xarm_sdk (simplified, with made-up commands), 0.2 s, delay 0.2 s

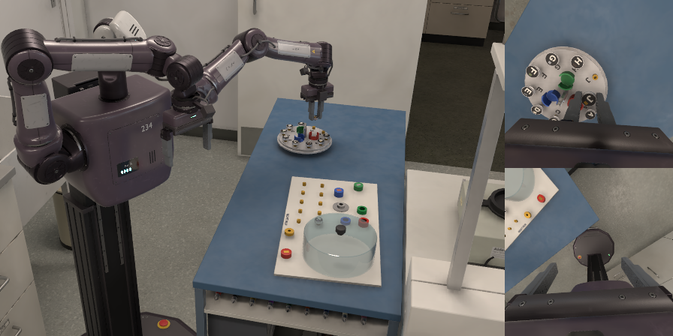R 305 38 1217, 0 0 -100, 0 -100 0, 110. L 79 816 976, 0 -1 -100, 34 94 -1, 23. Base. Camera 1333 -785 1952, -60 61 -51, 71 71 1
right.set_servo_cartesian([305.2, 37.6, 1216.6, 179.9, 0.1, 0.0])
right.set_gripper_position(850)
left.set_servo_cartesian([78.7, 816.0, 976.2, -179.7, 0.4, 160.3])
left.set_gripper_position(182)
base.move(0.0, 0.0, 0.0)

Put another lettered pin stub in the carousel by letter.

right.set_servo_cartesian([305.3, 37.7, 1216.5, 179.9, 0.2, 0.0])
left.set_servo_cartesian([61.1, 835.1, 945.5, -179.9, -0.2, 162.5])
left.set_gripper_position(0)
base.move(-0.1, 0.0, 0.0)
